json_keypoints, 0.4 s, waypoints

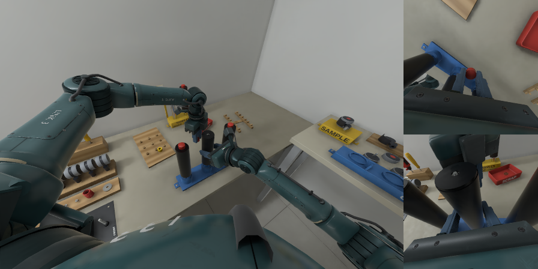R 473 94 164, 47 73 -50, 84 -54 0, 49. L 536 158 153, 0 0 -100, 96 -29 0, 23. Base. Head 15 43. Camera 109 22 600, 70 19 -69, 26 -97 0
{"right": {"points": [417.0, 6.6, 223.9, 444.3, 112.7, 164.1, 502.0, 75.5, 163.9]}, "left": {"points": [536.1, 158.2, 272.9, 556.2, 152.2, 152.8, 515.2, 164.7, 153.0]}, "base": [0.0, 0.0, 0.000], "head": [0.263, 0.757]}

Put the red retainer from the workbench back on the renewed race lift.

{"right": {"points": [416.7, 6.2, 224.8, 448.2, 109.7, 165.2, 497.6, 77.9, 165.0]}, "left": {"points": [496.3, 115.9, 427.3, 503.5, 109.5, 307.3, 488.2, 122.3, 307.3]}, "head": [0.261, 0.757]}
